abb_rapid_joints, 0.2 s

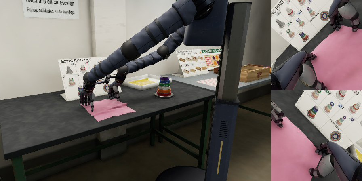R joints 40 2 -66 53 5 -71 87, 571 -39 18, -9 3 -100, 87 -49 -9, 55, tips 15 11 124, 21 81 125, 4 81 125, -13 84 121, -27 86 109. L joints 53 13 -79 28 101 -31 -53, 650 147 16, 0 4 -100, -70 71 3, 96, tips 15 12 123, 21 -105 125, 4 -105 126, -13 -107 122, -28 -102 104. Torso joints 870. Base. Camera 16 1132 453, 31 -91 -28, -95 -33 1
T_ROB_R: MoveAbsJ [39.6,1.5,-65.9,52.9,5.0,-71.0,86.9], vmax, fine, tool0;
T_ROB_R: g_MoveTo 55.5;
T_ROB_R: Set_thumb [15.1,10.7,124.4];
T_ROB_R: Set_index [21.3,81.1,125.3];
T_ROB_R: Set_middle [4.2,81.1,125.3];
T_ROB_R: Set_ring [-12.5,84.1,121.5];
T_ROB_R: Set_little [-27.3,86.3,108.9];
T_ROB_L: MoveAbsJ [52.9,13.1,-78.5,27.7,101.1,-30.9,-52.5], vmax, fine, tool0;
T_ROB_L: g_MoveTo 96.0;
T_ROB_L: Set_thumb [15.0,12.1,122.8];
T_ROB_L: Set_index [21.1,-104.5,124.6];
T_ROB_L: Set_middle [4.4,-104.8,125.5];
T_ROB_L: Set_ring [-12.8,-106.8,121.8];
T_ROB_L: Set_little [-27.6,-101.8,103.6];
Set_torso [869.8];
Set_base [0.0,0.0,0.0];

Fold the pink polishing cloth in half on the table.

T_ROB_R: MoveAbsJ [40.5,1.3,-65.1,49.6,6.0,-68.9,85.3], vmax, fine, tool0;
T_ROB_R: g_MoveTo 64.2;
T_ROB_R: Set_thumb [15.1,11.2,123.8];
T_ROB_R: Set_index [22.1,91.3,125.3];
T_ROB_R: Set_middle [4.0,87.0,126.2];
T_ROB_R: Set_ring [-12.5,84.3,121.5];
T_ROB_R: Set_little [-27.3,86.5,108.9];
T_ROB_L: MoveAbsJ [53.6,7.7,-75.5,18.0,103.8,-33.1,-59.5], vmax, fine, tool0;
T_ROB_L: Set_thumb [15.0,12.2,122.8];
T_ROB_L: Set_index [21.1,-105.4,124.4];
T_ROB_L: Set_middle [3.6,-113.5,124.5];
T_ROB_L: Set_ring [-12.7,-106.8,121.8];
T_ROB_L: Set_little [-28.3,-104.4,101.9];
